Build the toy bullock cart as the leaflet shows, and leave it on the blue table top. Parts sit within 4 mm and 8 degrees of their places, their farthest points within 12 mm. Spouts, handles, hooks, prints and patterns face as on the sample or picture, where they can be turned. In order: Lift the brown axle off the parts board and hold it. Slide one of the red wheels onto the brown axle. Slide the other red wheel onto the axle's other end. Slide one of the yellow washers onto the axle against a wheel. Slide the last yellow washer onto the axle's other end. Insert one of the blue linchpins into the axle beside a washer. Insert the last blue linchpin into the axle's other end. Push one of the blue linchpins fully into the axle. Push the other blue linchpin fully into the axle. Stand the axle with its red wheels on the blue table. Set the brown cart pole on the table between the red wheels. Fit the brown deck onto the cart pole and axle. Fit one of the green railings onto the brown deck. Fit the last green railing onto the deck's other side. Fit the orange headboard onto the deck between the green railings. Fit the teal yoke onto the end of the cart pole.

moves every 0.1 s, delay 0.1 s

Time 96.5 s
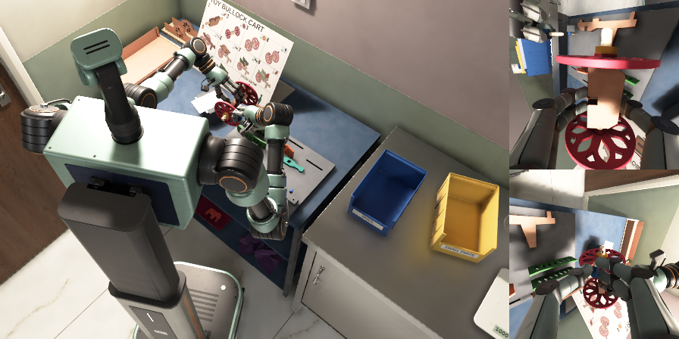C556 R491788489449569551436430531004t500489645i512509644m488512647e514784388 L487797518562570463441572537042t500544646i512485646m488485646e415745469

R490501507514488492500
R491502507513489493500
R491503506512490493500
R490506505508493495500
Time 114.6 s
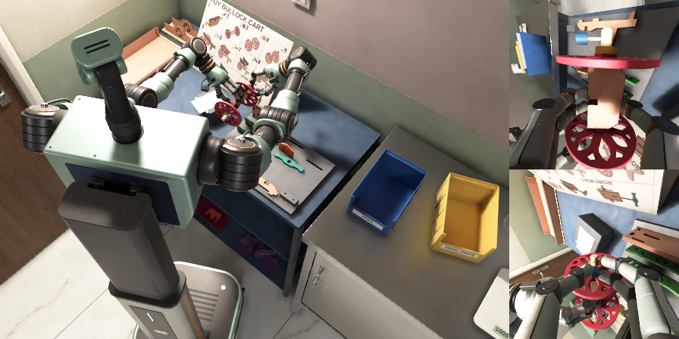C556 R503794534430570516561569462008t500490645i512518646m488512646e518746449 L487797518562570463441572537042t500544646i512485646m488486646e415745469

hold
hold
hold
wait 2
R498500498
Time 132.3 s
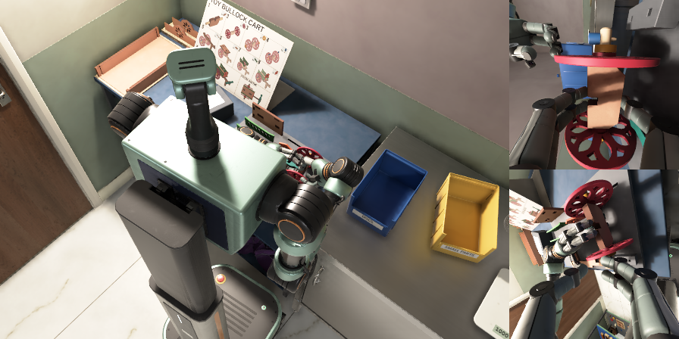C556 R547802445460577550543564436018t500482646i512517647m488518647e527786354 L545824464587506451496600505042t500544645i512485646m488486646e452781438

R538472523504498493500
R539475523504498492500
R539476524505498492500
R537477524506498491500
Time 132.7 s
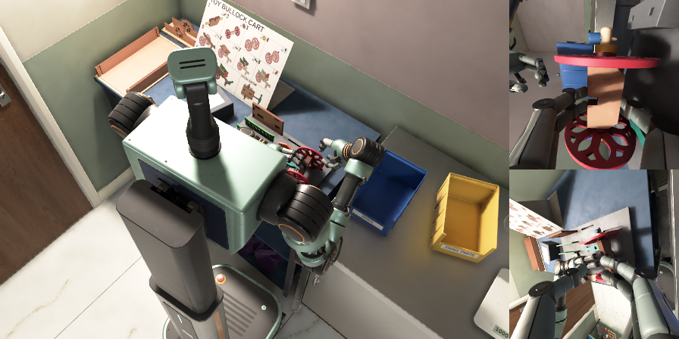C556 R564790456467578553551562441019t500482645i512517647m488518647e545784364 L545824464588506452496600505042t500544645i512485646m488485646e451781438

R535478522506498490500
R528481518505499492500
R518487511504499494500
R509493505
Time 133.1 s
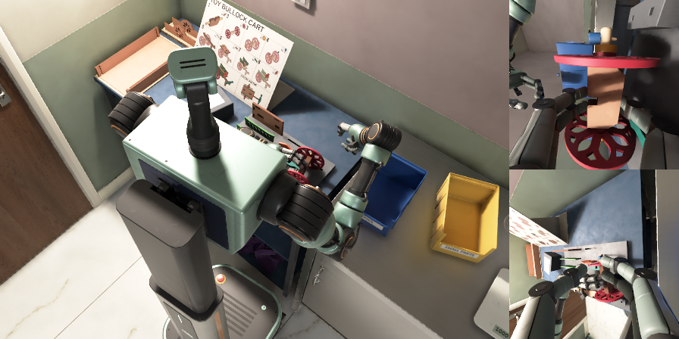C556 R578781465475577558561559447019t500482645i512517647m488518647e558778373 L545824464588506452496600505042t500544645i512485646m488485646e451781438

R503497501501500498500
hold
hold
hold
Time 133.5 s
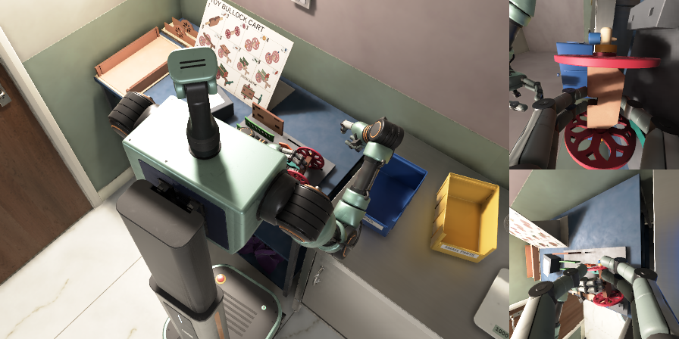C556 R579781466476577559562559448019t500482645i512517647m488518647e559778373 L545824464588506452496600505042t500544645i512485646m488485646e451781438

Lt500487499i500509497m500508497
Lt500515499i500492500m500492500
Lt500520497i500493498m500493498
Lt500520497i500493498m500493498
Lt500520495i500495500m500495500
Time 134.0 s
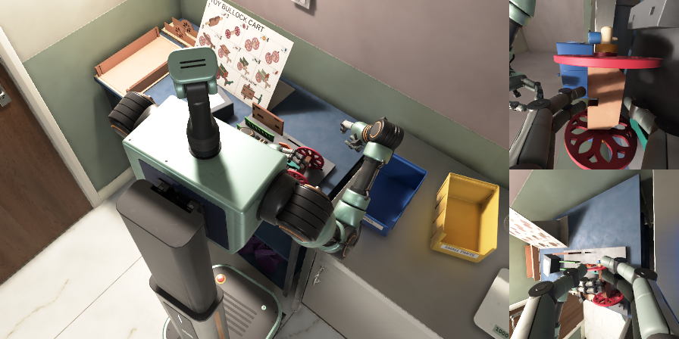C556 R579781466476577559562559448019t500482645i512517647m488518647e559778373 L546824464588506452496600505059t500555645i512480645m488480645e451781438

Lt500516496i500499501m500499501
Lt500511497
Lt500506500i500502501m500502501
Lt500501502
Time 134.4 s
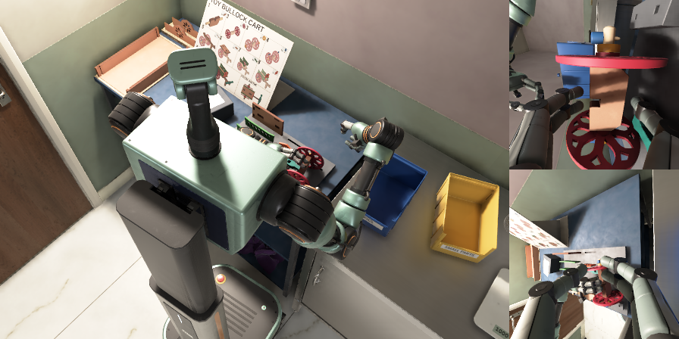C556 R579781465476577559562559448019t500482645i512517647m488518647e559778373 L546823464588506452496600505068t500563644i512477646m488478646e452781437

Lt500498503
Lt500498502
hold
L498500500t500502499
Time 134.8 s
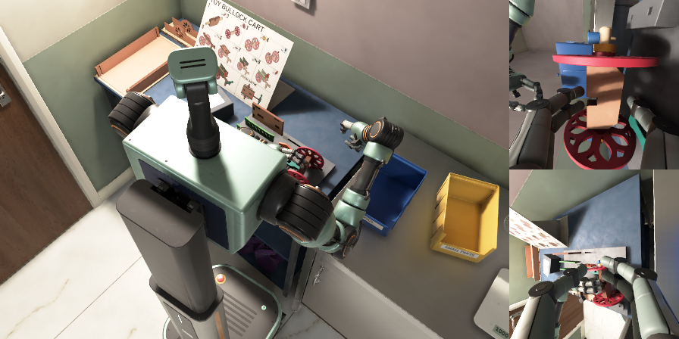C556 R579781466476577559562559448019t500482645i512517647m488518647e559778373 L545824464588506452496600505062t500558647i512478646m488479646e451781438

L492499503500500499500t500505497
L485498507t500507495
L479498510501501500500t500507495
L474495511502502501500t500508495
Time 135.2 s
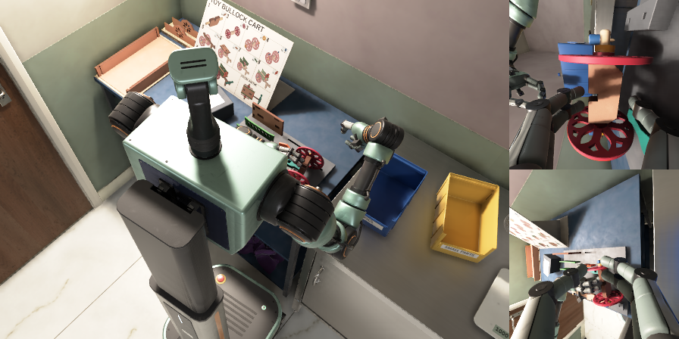C556 R580781465476577559562559448019t500482645i512517647m488518647e559778373 L541823467587506452496600506066t500561644i512478646m488479646e448782439

L471484509506504502500t500507497
L468472506511507504500t500503501
L465467500514508505500t500495504
L464469494513508505500t500491504
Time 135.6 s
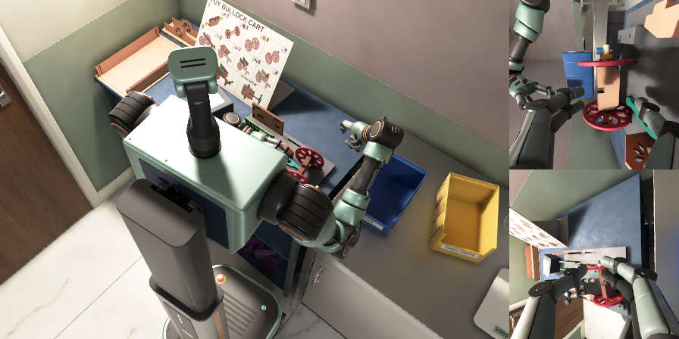C556 R579781466476577559562559448019t500482645i512517647m488518647e559778373 L529816470583516447492598518071t500567642i512478646m488479646e440784437

L472480491510507503500t500492502
L481490491506505502500t500495501
L490496495503502501500
L497498498
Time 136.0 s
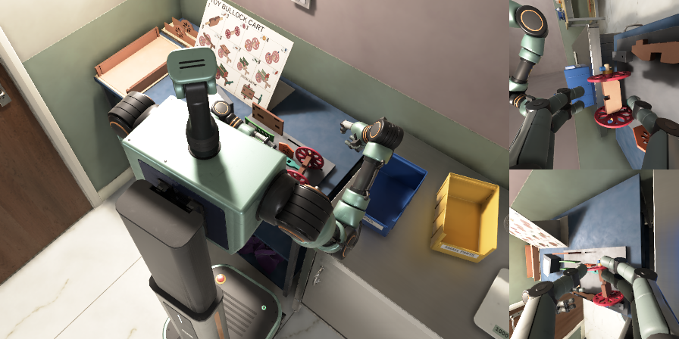C556 R579781466476577559562559448019t500482645i512517647m488518647e559778373 L518809467578528443489594531063t500558645i512478646m488479646e430785433

hold
hold
L500490502502500499500
L500480506505499499500
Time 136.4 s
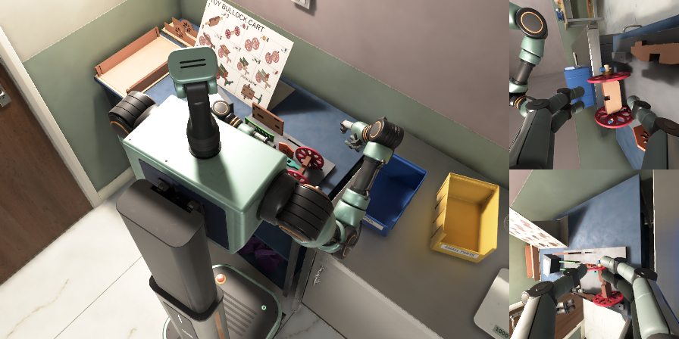C556 R579781466476577559562559448019t500482645i512517647m488518647e559778373 L518809467578528443489594532062t500558646i512478646m488479646e429785433

L501470517510497500500
L502463528515496500500
L503461536518496500500
L503462538519495500500
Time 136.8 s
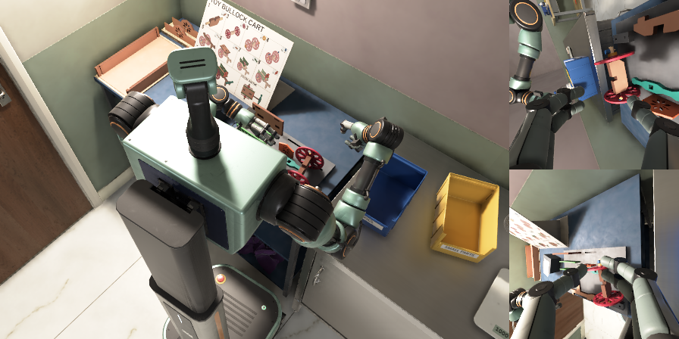C556 R579781466476577559562559448019t500482645i512517647m488518647e559778373 L519795476580537452488587548062t500558646i512478646m488479646e428784437

L501462540519495500500
L500463540519495500500
L499464540519495500500
L498465540519495500500
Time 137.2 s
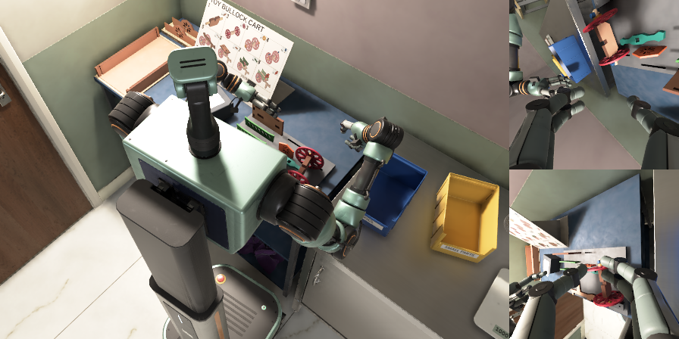C556 R579781466476577559562559448019t500482645i512517647m488518647e559778373 L520780494582548471484570569062t500558646i512478646m488479646e428780449

L496465540519495500500
L494466539519495500500
L493467537519495500500
L493470533518495500500
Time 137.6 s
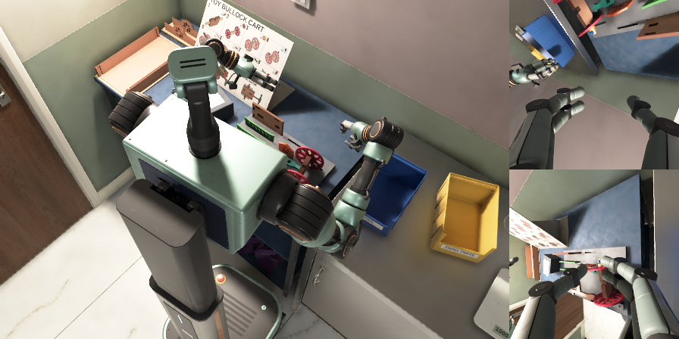C556 R579781466476577559562559448019t500482645i512517647m488518647e559778373 L518764515584554494477545586062t500558646i512478646m488479646e427773464

L494479522513496500500
L495487512508498500500
L497494504504499500500
hold
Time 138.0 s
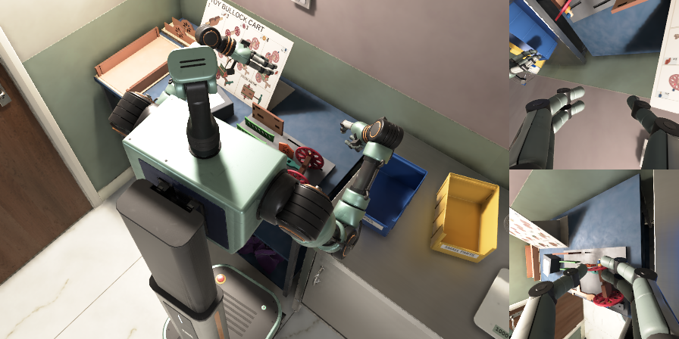C556 R579781466476577559562559448019t500482645i512517647m488518647e559778373 L516758522584555504474533591062t500558646i512478646m488479646e426770467

hold
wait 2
L500500498
hold
hold
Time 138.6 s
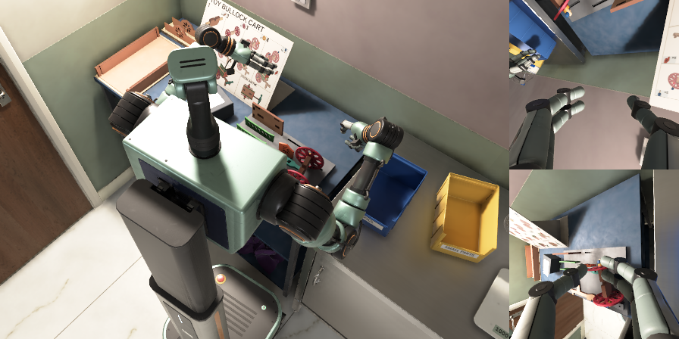C556 R579781466476577559562559448019t500482645i512517647m488518647e559778373 L516758522584554505474533591062t500558646i512478646m488479646e426770467

hold
B500502500
B501508499
B501517497
B502526496
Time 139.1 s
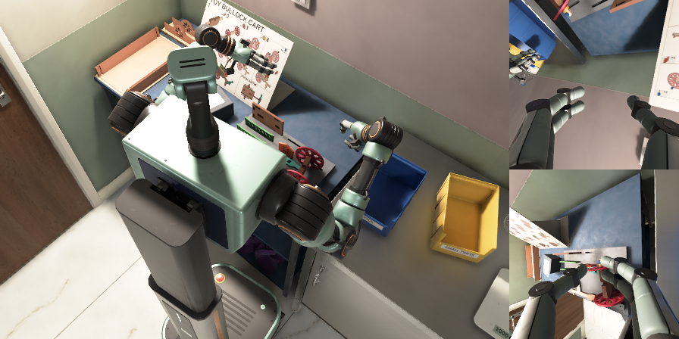C556 R579781466476577559562559448019t500482645i512517647m488518647e558778374 L515758522584555505474532591062t500558646i512478646m488479646e425770468

B503535495
B504543495
B504549494
B505554492
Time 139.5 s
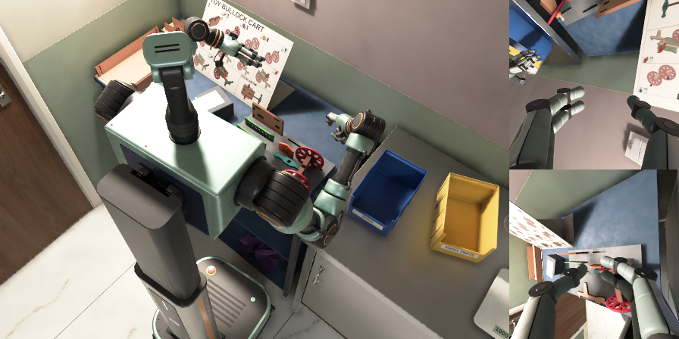C556 R567781475477577559561559447019t500482645i512517647m488518647e546778382 L504758532584555503475532591062t500558646i512478646m488479646e415770478

B505559491
B506565491
B506567491
B506568491
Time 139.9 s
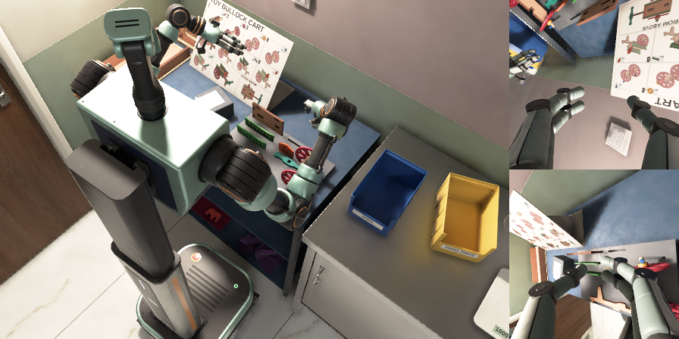C556 R549781489479577560559559445019t500482645i512517647m488518647e527778396 L488758548584555501478532592062t500558646i512478646m488479646e398770495

B506571491
B506570491
B506568490
B506564491
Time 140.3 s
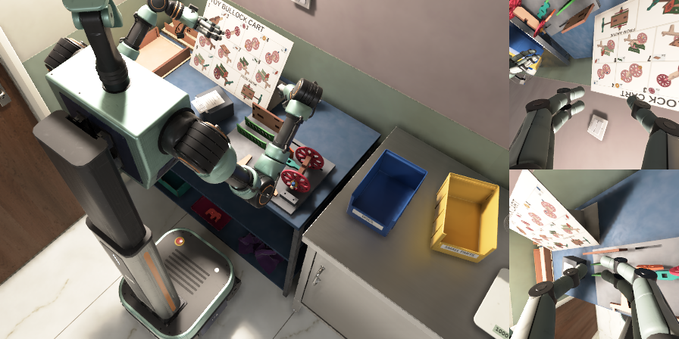C556 R528781507481577560558559444019t500482645i512517647m488518647e504778414 L469758567584554499480533592062t500558646i512478646m488479646e377770516

B506560492
B505554493
B504550493
B503543494
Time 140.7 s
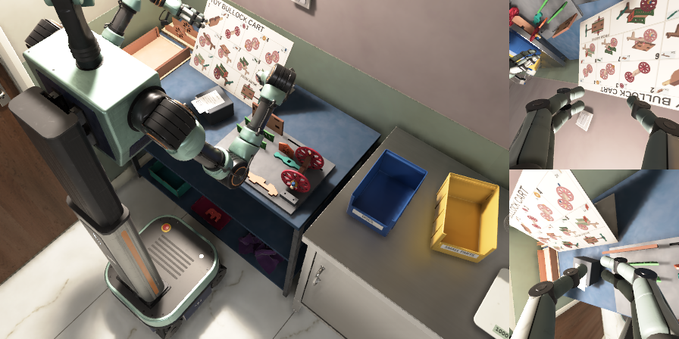C556 R511781522482577561557559442019t500482645i512517647m488518647e484778430 L454758583584554496483533593062t500558646i512478646m488479646e361770536

L500498497501500500500 B503535495
B502526496
B502517497
B501509499
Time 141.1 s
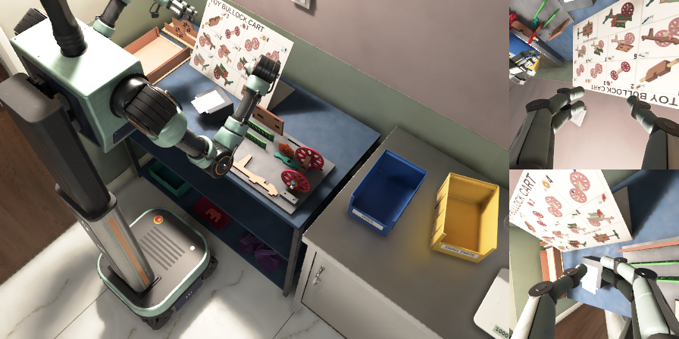C556 R501781530483577561556558441019t500482645i512517647m488518647e471778440 L445758593584554495484532593062t500558646i512478646m488479646e350771548

hold
L501499498
hold
hold
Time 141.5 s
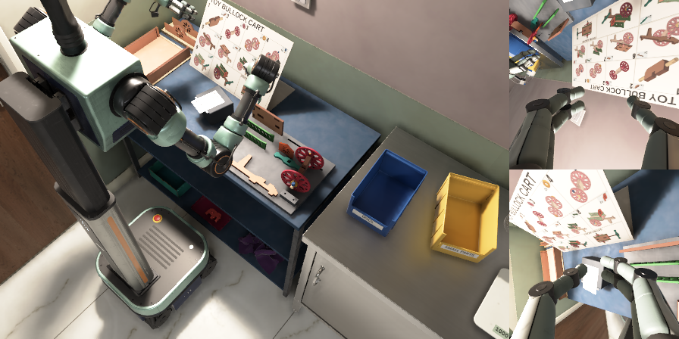C556 R502781530483577561556559441019t500482645i512517647m488518647e471778440 L445758593584554496484532593062t500558646i512478646m488479646e349770549

hold
hold
hold
hold
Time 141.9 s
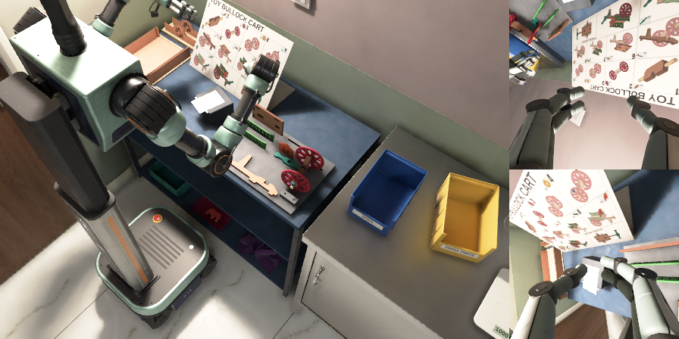C556 R501781530483577561556559441019t500482645i512517647m488518647e471778441 L445758593584554496484532593062t500558646i512478646m488479646e349770549

R504502491499499498500t500495500i500505500m500504500
R509506482497497495500t500491500i500509500m500508500
R516511471495496493500
R522514461494495492500
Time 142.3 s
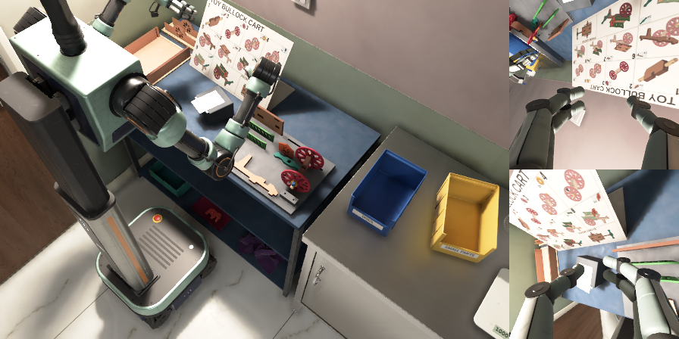C556 R504783525485580558560554441030t500476646i512523647m488522647e472778438 L445758593584554496484532593062t500558646i512478646m488479646e349770549

R526517455494495491500
R526518454494495491500
R526518454495495492500
R526517455495495492500
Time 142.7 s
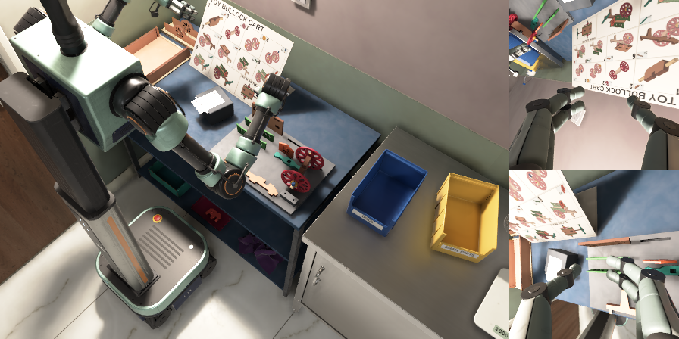C556 R516791506492586550571540442036t500473645i512526647m488526647e481774418 L445758593584554496484532593062t500558646i512478646m488479646e349770549

R526518455494495492500
R526518456494496492500
R526519454494496492500
R526519455495495492500
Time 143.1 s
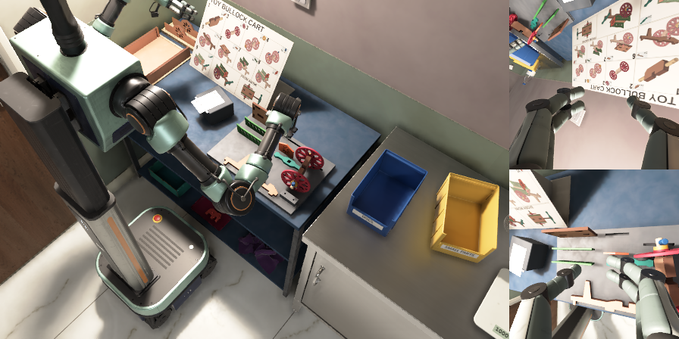C556 R528799487499591542579527444036t500473645i512526647m488526647e488763397 L445758593584554496484532593062t500558646i512478646m488479646e349770549

R526519455495495492500
R525519456495496492500
R525519458495496492500
R523519462495496493500
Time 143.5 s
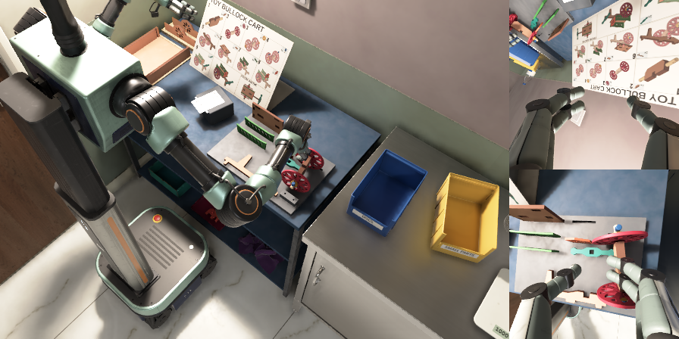C556 R539808468507593535585513448036t500473645i512526647m488526647e493747381 L445758593584554496484532593062t500558646i512478646m488479646e349770549

R516518475496497495500
R508516490498499497500
R501509499
hold
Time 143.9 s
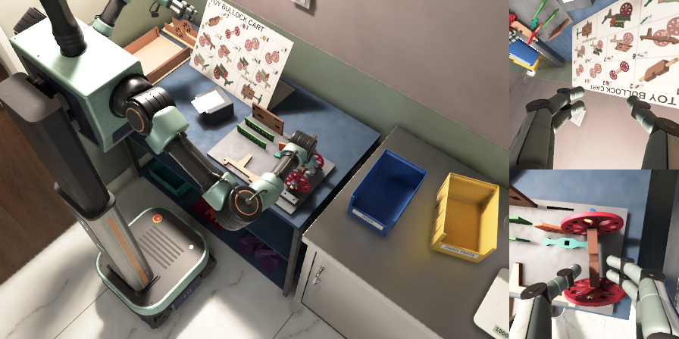C556 R546816459512594531587506451036t500473645i512526647m488526647e493743378 L445758593584555496484532593062t500558646i512478646m488479646e349770549

hold
hold
hold
hold
R500504502499499499500
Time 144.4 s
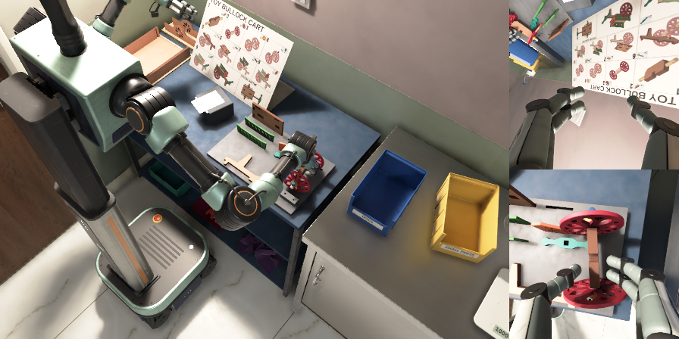C556 R546816459512594531587505451036t500473645i512526647m488526647e492744378 L445758593584555496484532593062t500558646i512478646m488479646e349770549

R501509505499499498500
R501513506
R501515506
R501515505
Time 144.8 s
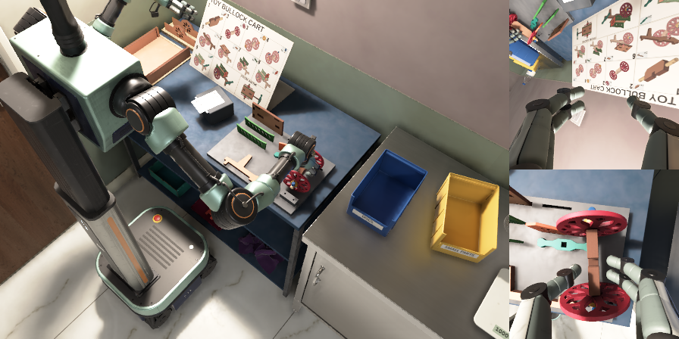C556 R546820461513594530587503452036t500473645i512526647m488526647e489751381 L445758593584555496484532593062t500558646i512478646m488479646e349770549

R501513504
R500508502
hold
hold
